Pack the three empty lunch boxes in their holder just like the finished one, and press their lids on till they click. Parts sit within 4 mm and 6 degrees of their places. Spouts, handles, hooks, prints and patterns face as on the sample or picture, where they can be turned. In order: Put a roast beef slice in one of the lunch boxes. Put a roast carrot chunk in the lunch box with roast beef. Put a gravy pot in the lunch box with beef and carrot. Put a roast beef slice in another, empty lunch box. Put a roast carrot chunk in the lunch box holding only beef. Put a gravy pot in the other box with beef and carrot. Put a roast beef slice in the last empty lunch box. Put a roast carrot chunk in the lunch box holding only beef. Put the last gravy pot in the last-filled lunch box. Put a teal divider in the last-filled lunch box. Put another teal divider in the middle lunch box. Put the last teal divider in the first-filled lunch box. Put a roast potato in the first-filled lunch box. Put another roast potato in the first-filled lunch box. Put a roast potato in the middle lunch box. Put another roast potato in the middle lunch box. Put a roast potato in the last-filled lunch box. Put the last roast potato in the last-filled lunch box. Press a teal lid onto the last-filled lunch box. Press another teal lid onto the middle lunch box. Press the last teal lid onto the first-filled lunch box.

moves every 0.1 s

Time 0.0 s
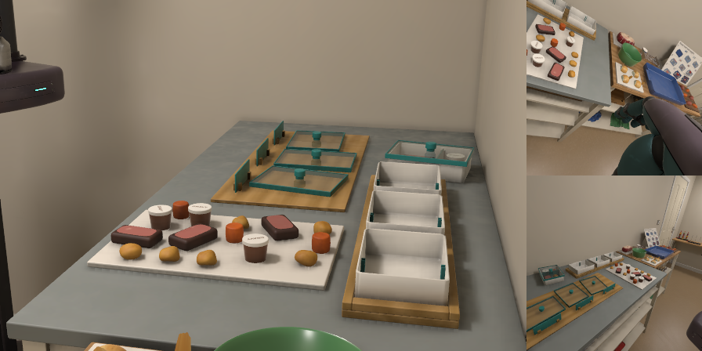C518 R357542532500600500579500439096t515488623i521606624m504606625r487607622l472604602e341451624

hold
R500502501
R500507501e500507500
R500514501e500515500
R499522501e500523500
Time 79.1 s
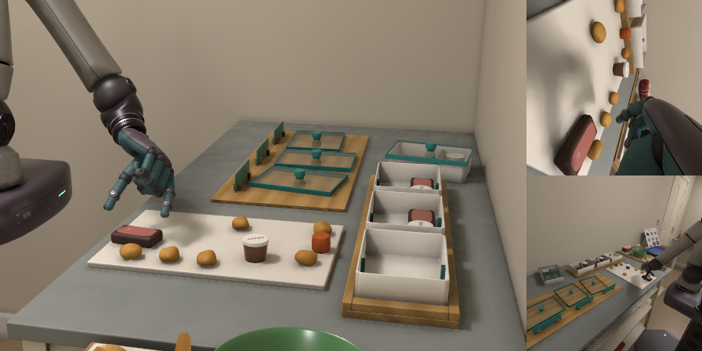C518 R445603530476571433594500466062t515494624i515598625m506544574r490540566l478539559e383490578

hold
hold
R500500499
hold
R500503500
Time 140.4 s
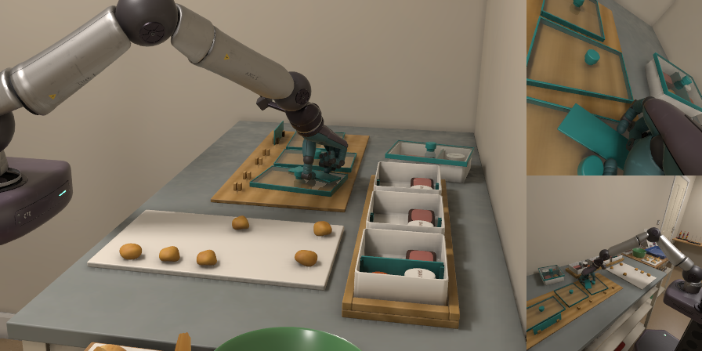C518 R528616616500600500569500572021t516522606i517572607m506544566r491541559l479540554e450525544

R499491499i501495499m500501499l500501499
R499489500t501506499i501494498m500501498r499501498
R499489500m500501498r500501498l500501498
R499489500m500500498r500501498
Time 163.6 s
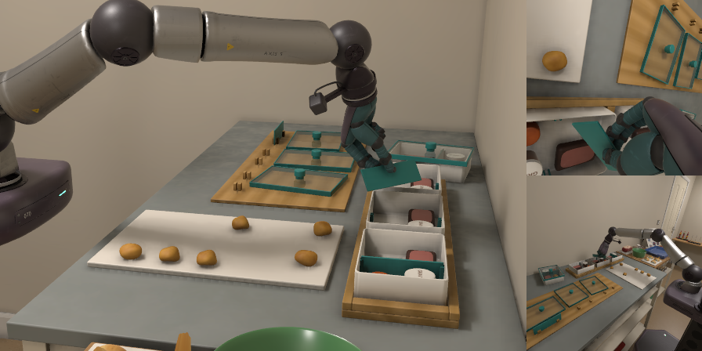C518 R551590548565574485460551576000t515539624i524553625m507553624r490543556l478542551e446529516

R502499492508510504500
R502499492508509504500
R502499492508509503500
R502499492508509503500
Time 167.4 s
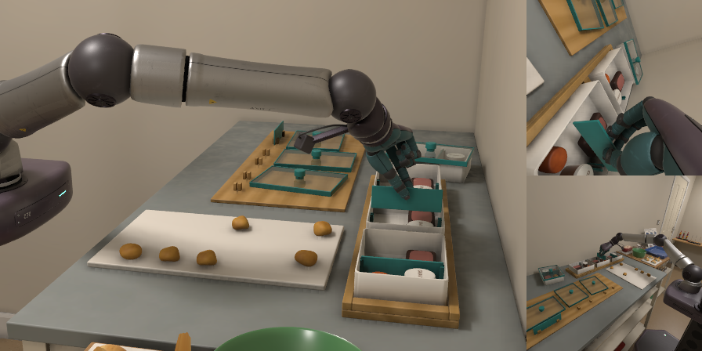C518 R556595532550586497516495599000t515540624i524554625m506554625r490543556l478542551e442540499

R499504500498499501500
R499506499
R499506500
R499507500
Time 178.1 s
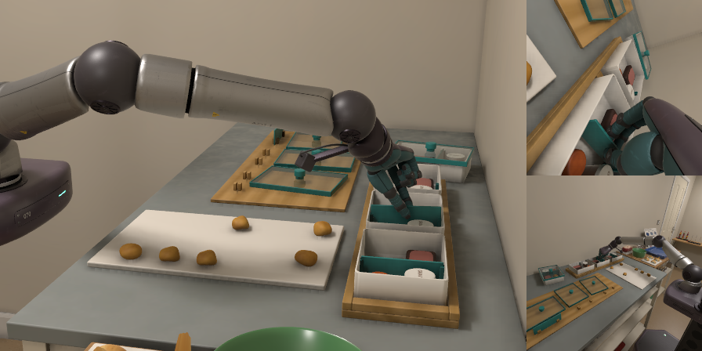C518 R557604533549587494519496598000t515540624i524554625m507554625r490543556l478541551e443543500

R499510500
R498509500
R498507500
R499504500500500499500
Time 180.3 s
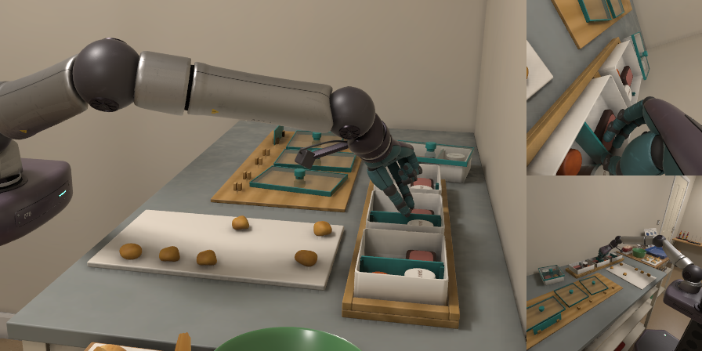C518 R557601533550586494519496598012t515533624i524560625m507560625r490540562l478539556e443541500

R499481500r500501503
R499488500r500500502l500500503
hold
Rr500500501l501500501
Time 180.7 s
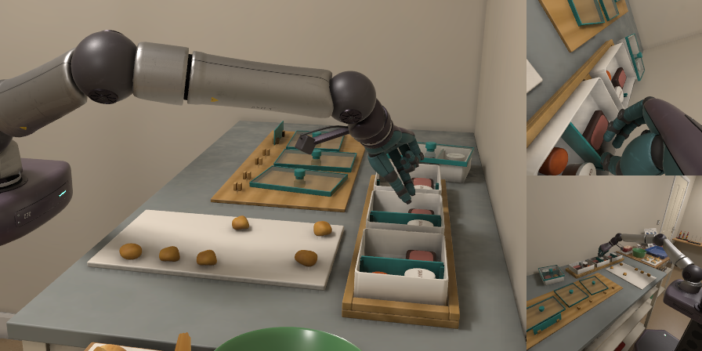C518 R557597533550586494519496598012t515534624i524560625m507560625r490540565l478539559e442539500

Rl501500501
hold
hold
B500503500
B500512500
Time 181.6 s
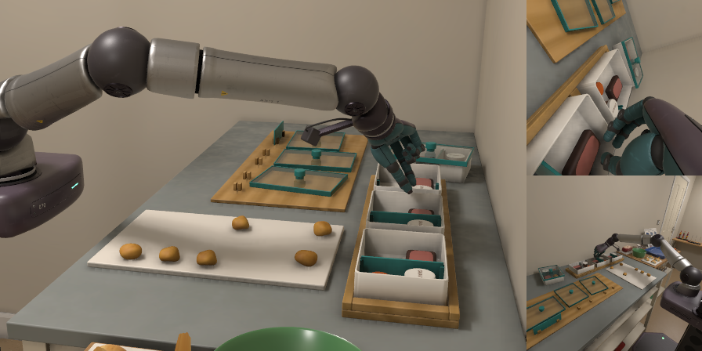C518 R561597548550586494519496598012t515534624i524560625m507560625r490540566l479539560e446539516

B501561501
B501563501
B501562501
B501557500
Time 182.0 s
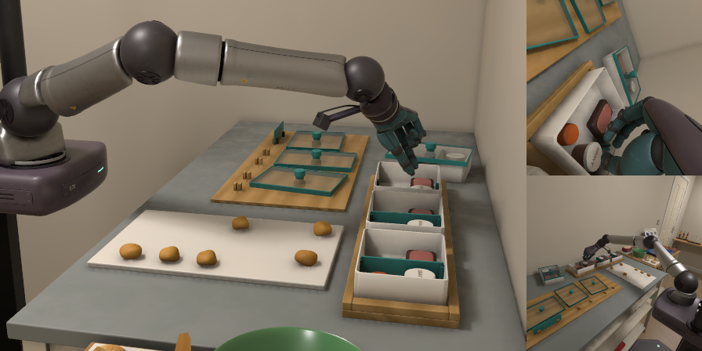C518 R568597575550586494519496598012t515534624i524560625m507560625r490540566l479539560e453539542

B501550500
R498499498 B501540501
B500529501
B500516500
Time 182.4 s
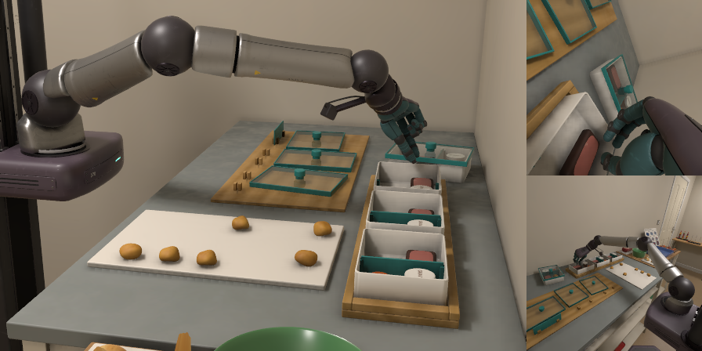C518 R572597594550587494519496598012t515534624i524560625m507560625r490540566l479539560e457539560

hold
hold
hold
hold
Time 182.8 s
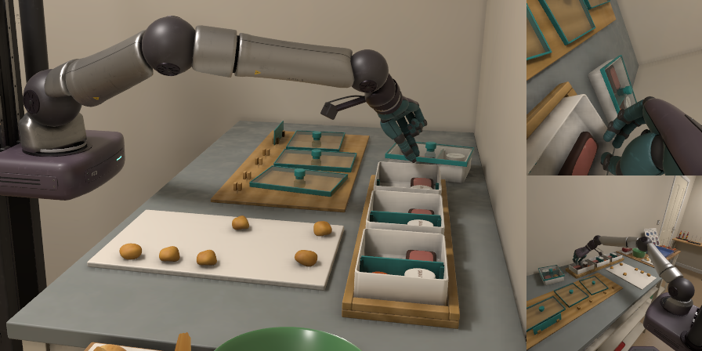C518 R572597594550586494519496598012t515534624i524560625m507560625r490540566l479539560e457539561

hold
hold
hold
hold
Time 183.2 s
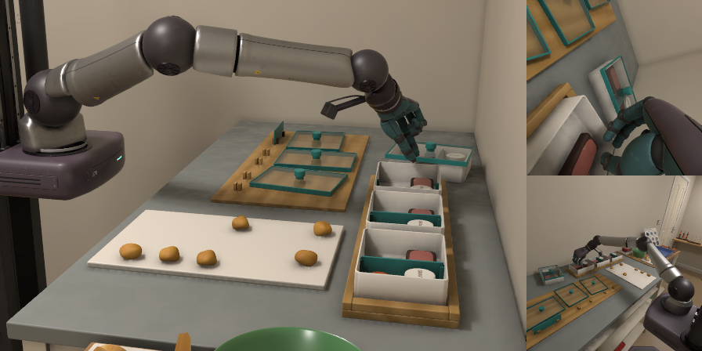C518 R572597594550586494519496598012t515534624i524560625m507560625r490540566l479539560e457539561

R494499508500497500500t500498500i500501500m500502500
R488499518500492500500
R479499532500486501500
R472498543499482501500
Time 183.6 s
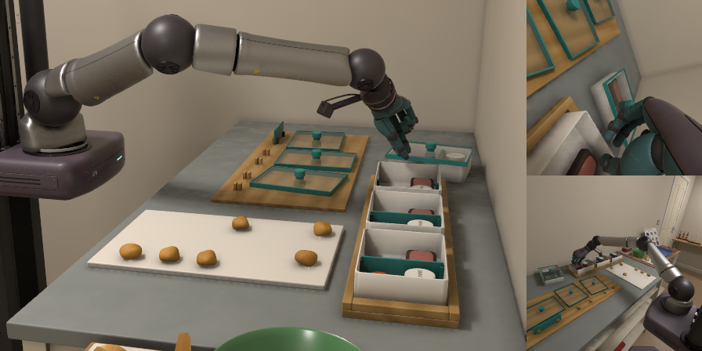C518 R569597599550587498511496599015t515532624i524561625m507562625r490540566l479539560e457538561

R468499550499479501500
R466499554499478501500
R466499555500477501500
R465499556500477501500
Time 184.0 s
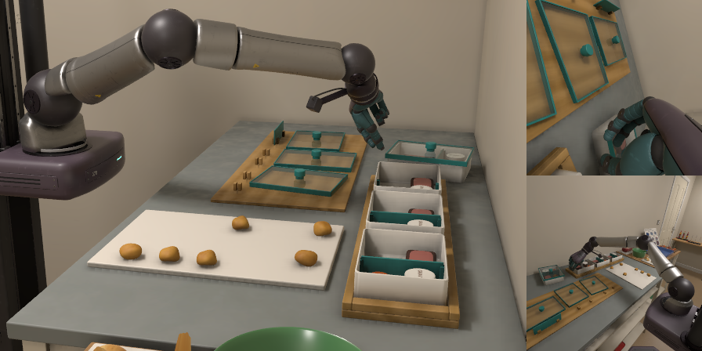C518 R557596620548587510484497599015t515532624i524561625m507562625r490540566l479539560e457536562

R465498556499476501500
R465499555499477501500
R466498555499477501500
R466499555499477502500
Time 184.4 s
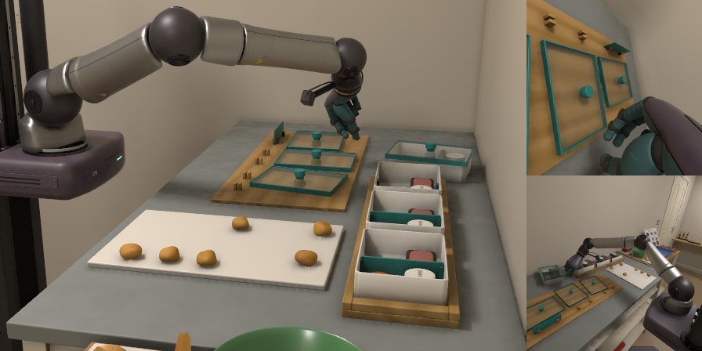C518 R546596639543588521458498591015t515532624i524561625m507562625r490540566l479539560e459536567

R466499556499476501500
R466499556499476501500
R466499556499477501500
R466499555499477501500
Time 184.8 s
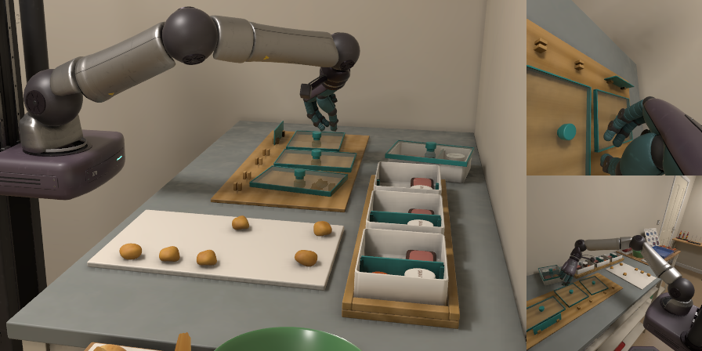C518 R535596659534589531435499576015t515532624i524561625m507562625r490540566l479539560e464536575

R466499555499477501500
R466498556499477500500
R466498556499477500500
R466498556498477500500
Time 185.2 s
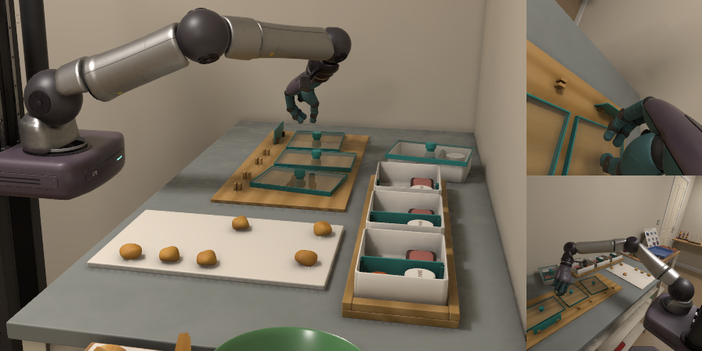C518 R525596676526589537419499558015t515532624i524561625m507562625r490540566l479539560e469538587

R466499556498477500500
R466500555498477500500
R468502551499479500500
R472504544499482500500
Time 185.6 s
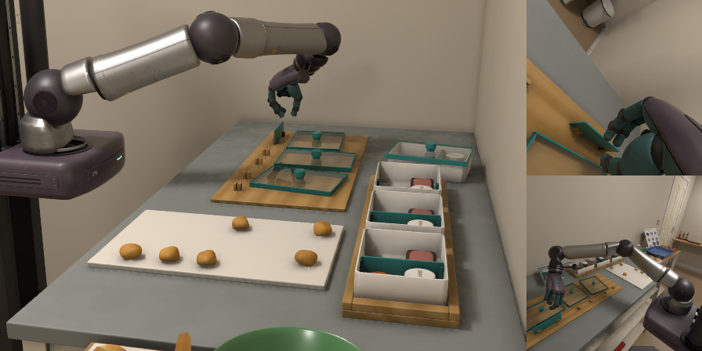C518 R513597697514590541405500532015t515532624i524561625m507562625r490540566l479539560e472540604

R480508532500487500500
R487510520500491500500
R493508509
hold
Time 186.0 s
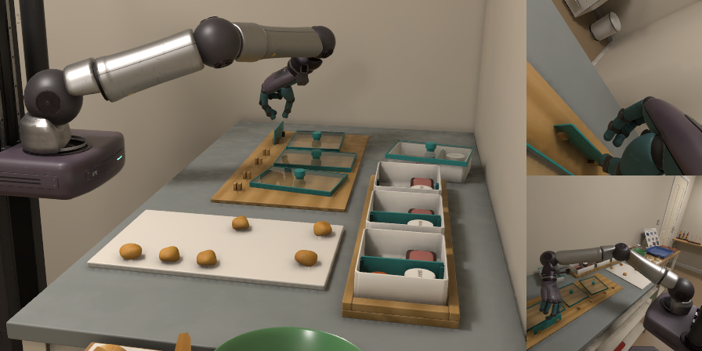C518 R508600704510590541403500522015t515532624i524561625m507562625r490540566l479539560e473544613

hold
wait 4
R499499498
hold
hold
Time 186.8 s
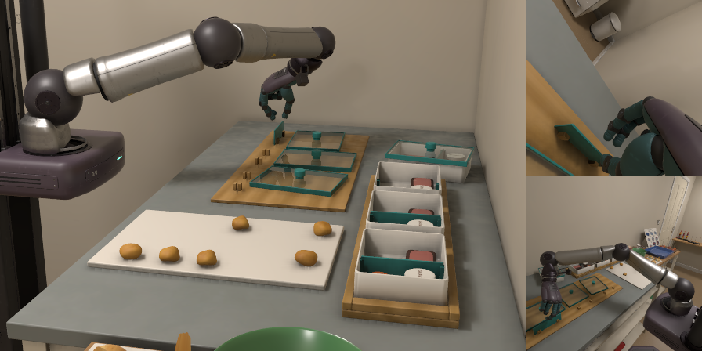C518 R508600704510590542403500522015t515532624i524561625m507562625r490540566l479539560e474544613

hold
hold
R499505501
R499513501499500500500
R498519501
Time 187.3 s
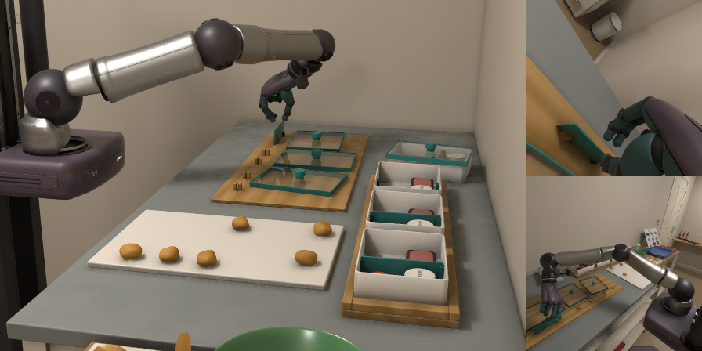C518 R508602704510591541403500522015t515532624i524561625m507562625r490540566l479539560e474545613

R499520501t500505500i500497500m500496500
R498518500
R499514499t500505500m500496500
R499508499t500504500i500497500m500496500
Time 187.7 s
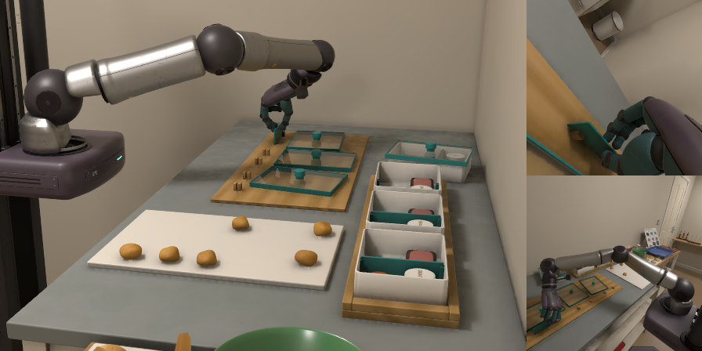C518 R508608704510591541403500522007t515537624i524558625m507558625r490540566l479539560e475547614

R499504499t500504500i500497500m500496500
Rt500504500i500497500m500496500
Rt500504500i500496500m500495500
Rt500499500m500501500
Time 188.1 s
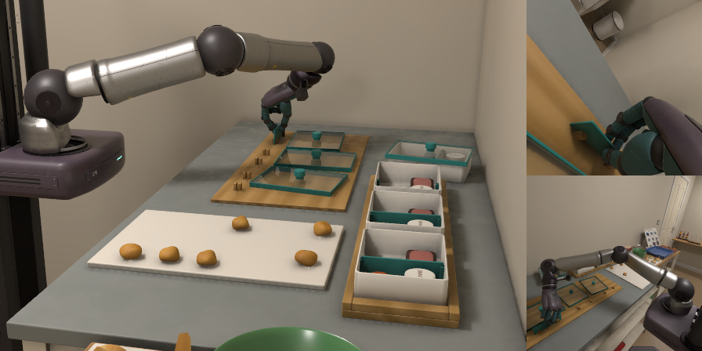C518 R508609704510591541403500522001t515539625i524555625m507554626r490540566l479539560e475548614

Ri499496501
Rt500506498i499500500m499497499
Rt501512496i499498498m499494498r500500498l500500498
R499495499t502516495i499496497m499492497r500500497
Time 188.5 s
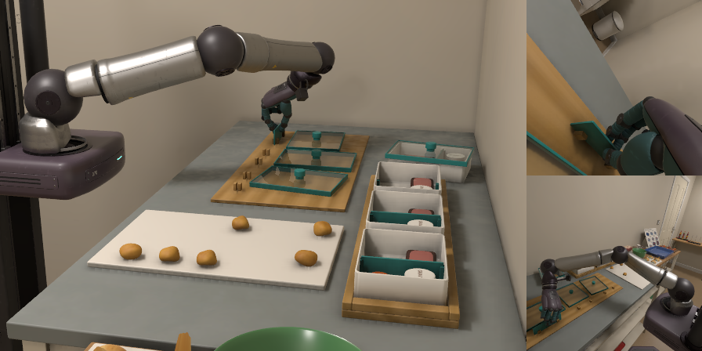C518 R508609704510591541403500522000t515540624i524555625m506554625r490540565l479539559e475548614

R499487499i499494497l501500497
R499478498r500500497e499495499
R499473497r500500497l501500498
R502475491500503500500r500500497l500500498
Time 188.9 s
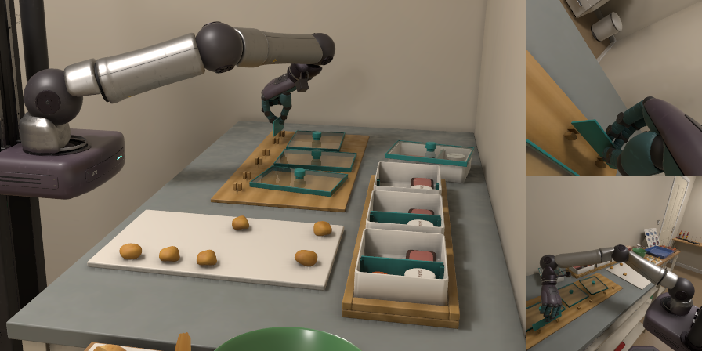C518 R508603704510591541403500522000t515541624i524554625m506554625r490540561l479539556e474546613

R507481483500506500500r500500497l500500498
R513487469500511500500
R520491455501516500500t501513495r500501497l500501498
R525492443501521500500
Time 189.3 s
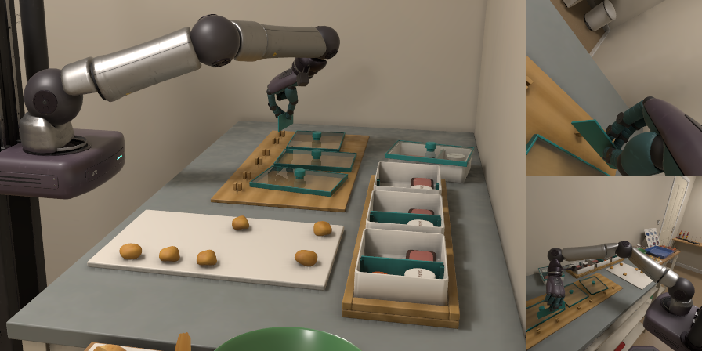C518 R514598693515591539407500536000t515541624i524554625m506554625r491540558l479540553e473542605

R528493437501523500500
R528494435500524500500t501513496m500492496r499501498l500501498
R529494435500523500500
R529494435500523500500
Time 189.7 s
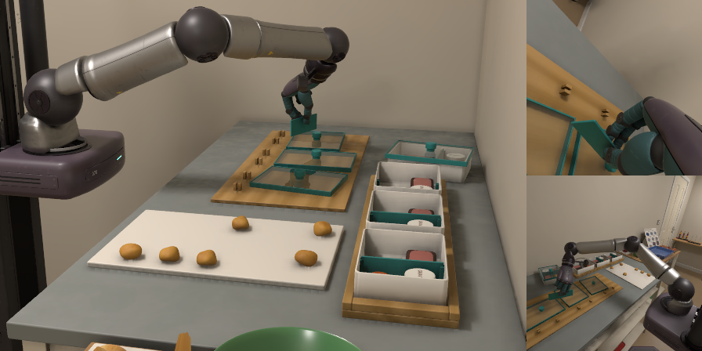C518 R524597671525591534420500560000t515540625i524554625m507554625r490541556l478541551e468537586

R529494435500523500500r500502499l500501499
R529494435500524500500
R529494436500524500500
R530494436500524500500
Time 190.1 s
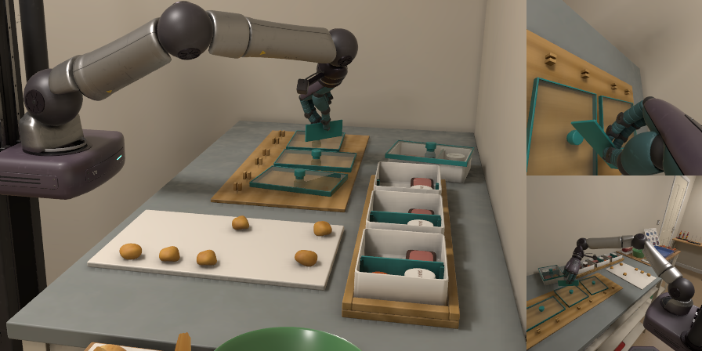C518 R534595649533591526439500579000t515541625i524554625m507554625r490543556l478542551e462534574

R530494435500524499500
R530494435500524499500
R530495435500524499500
R530496436500524500500
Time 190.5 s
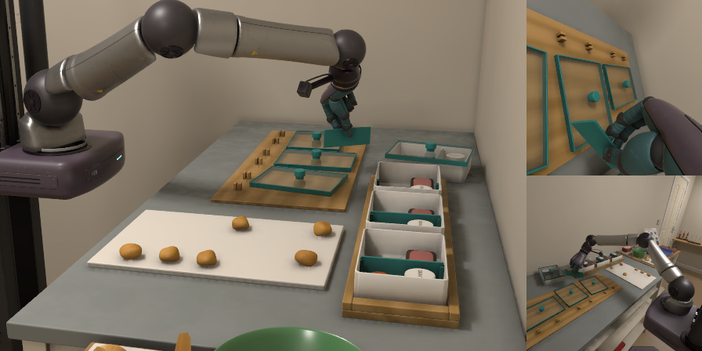C518 R545593627540590516463500593000t515541625i524554625m507554625r490543556l478542551e456532565

R530497436500524500500
R530498436500523500500
R530499436500523499500
R531499436500524499500
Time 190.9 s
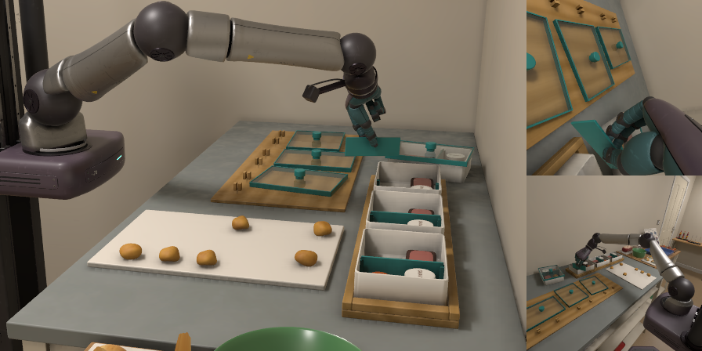C518 R556593605542590505490500599000t515541625i524554625m507554625r490543556l478542551e454533561

R530498437500524499500
R528498441500522500500
R524499449500519500500
R518502461499514500500
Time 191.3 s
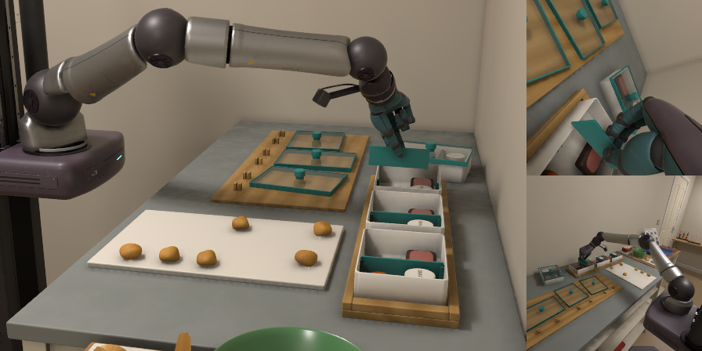C518 R565593586542591495515499599000t515541625i524554625m507554625r490543556l478542551e454536559

R512506475499510499500
R506507487
hold
hold
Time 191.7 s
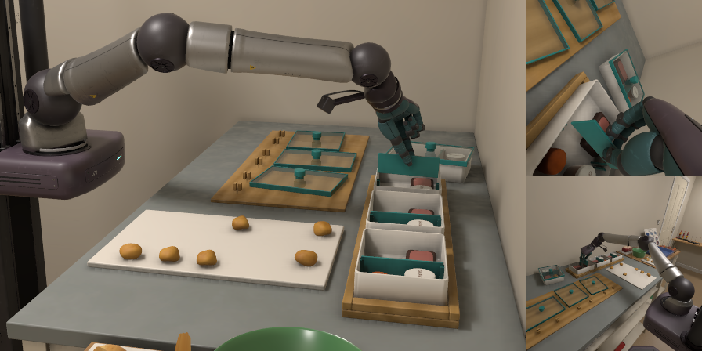C518 R567595581542590491521500598000t515541625i524554625m507554625r490543556l478542551e455538559

hold
R499499500500500500500
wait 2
R499500500
R499501500500499499500
R499502499500497498500
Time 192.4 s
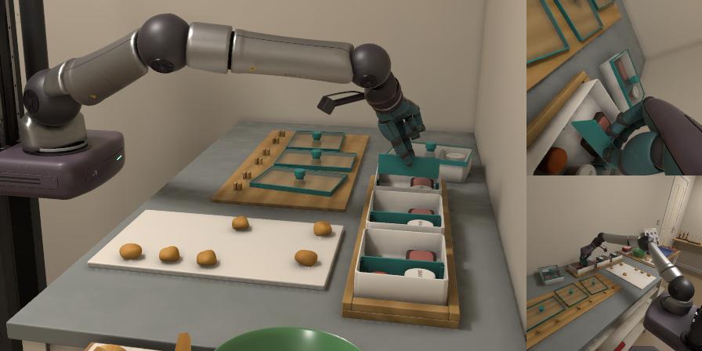C518 R567595581543590491520500598000t515541625i524554625m507554625r490543556l478542551e455538559

R499503499
R499504499t502513495i498495498m499491495
R499505500
R499506500
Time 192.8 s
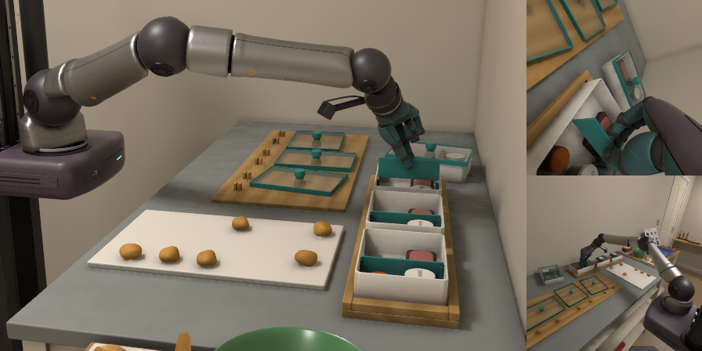C518 R568597580544590492518499598000t516541624i523555625m507554625r490543556l478542551e455539558

R499506500
R499507500
R499507500
hold
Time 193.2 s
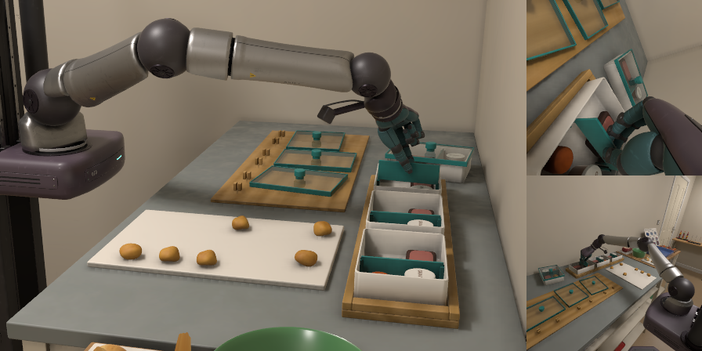C518 R568599580544589492519499598000t515541624i523555625m507553625r490543556l478542551e456540558

hold
R498502500
R498502500
hold
Rt501512496m498492496
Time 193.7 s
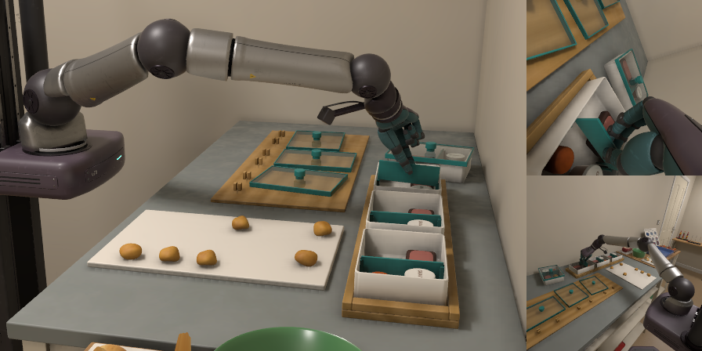C518 R568599580544589492519499598000t515541624i523555625m507553625r490543556l478542551e456540558

R498500500
R498498500e500503499
R498496500500499500500
R498496499500498500500
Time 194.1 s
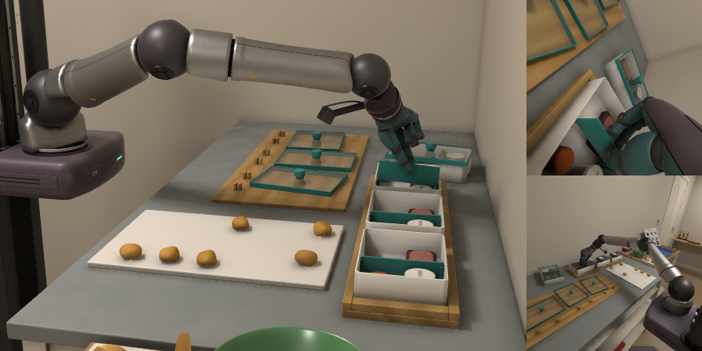C518 R567599580544590492518499598000t515540624i523555625m506553625r490543556l478542551e455540558

hold
hold
hold
hold
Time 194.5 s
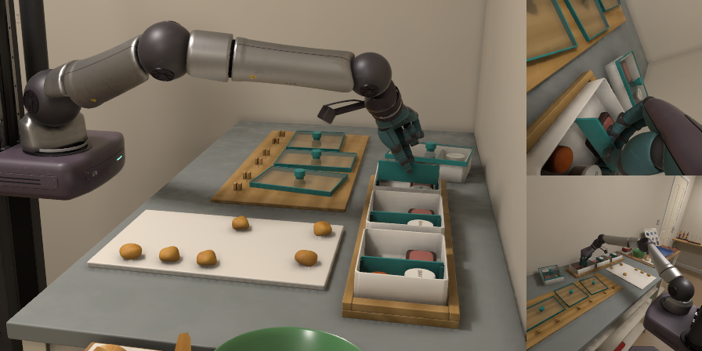C518 R567598580544590493517499599000t515540625i523555625m506553625r490543556l478542551e456541558

R499497500498499499500
R499496500497498499500
R499495501495497500500
R499497501494497500500
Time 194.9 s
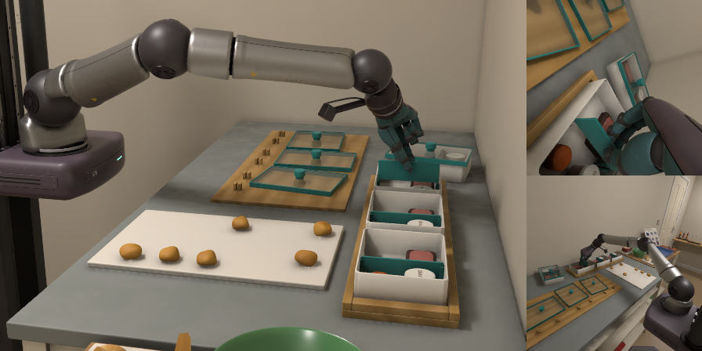C518 R567598580544589491515503599000t515540625i523555625m506553625r490543556l478542551e456540558

R499498501495497500500t500512495
hold
hold
hold
hold
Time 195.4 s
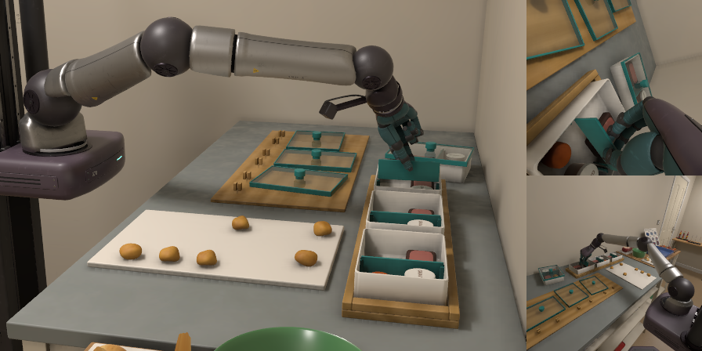C518 R567598580544589489512507599000t515540624i523555625m506553625r490543556l478542551e457539560

hold
R498499500
hold
hold
Rt499512496m500493497
